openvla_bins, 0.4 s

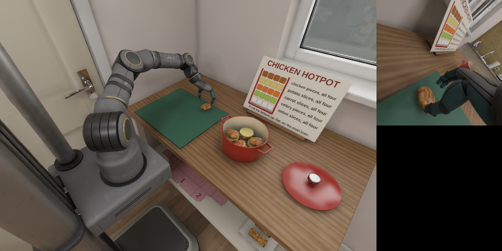R 91 -131 983, 4 75 66, 87 30 -40, 51, tips 13 7 105, 18 71 105, 4 71 105. Base. Camera 625, -4 -74 -67

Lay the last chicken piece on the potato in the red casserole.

128 139 139 128 133 132 182 128 126 127 128 131 128 128 131 128 128 128 128
